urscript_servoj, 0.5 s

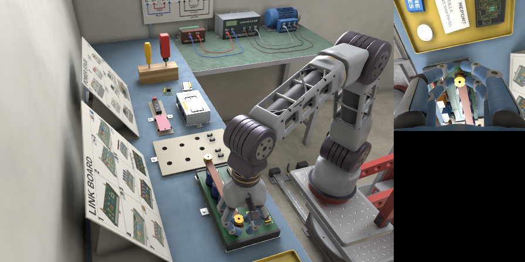R joints -22 17 88 4 73 30, 815 221 100, 0 7 -100, 99 -16 -1, 9, tips 19 -15 144, 18 10 143, -18 18 146, -18 -17 146. Torso joints 148. Base. Camera 1037 592 715, -23 -75 -62, -96 29 0
servoj([-0.3846, 0.3030, 1.5338, 0.0710, 1.2740, 0.5303])
rq_move(237)
set_thumb([0.019, -0.015, 0.144])
set_index([0.018, 0.010, 0.143])
set_middle([-0.018, 0.018, 0.146])
set_ring([-0.018, -0.017, 0.146])
set_torso([0.148])
set_base([0.000, 0.000, 0.0000])

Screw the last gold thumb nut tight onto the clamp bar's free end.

servoj([-0.3852, 0.2977, 1.5422, -0.0005, 1.2284, 1.6927])
rq_move(255)
set_thumb([0.019, 0.008, 0.131])
set_index([0.018, -0.019, 0.124])
set_middle([-0.018, -0.023, 0.120])
set_ring([-0.018, 0.022, 0.121])
set_base([0.000, 0.000, -0.0001])
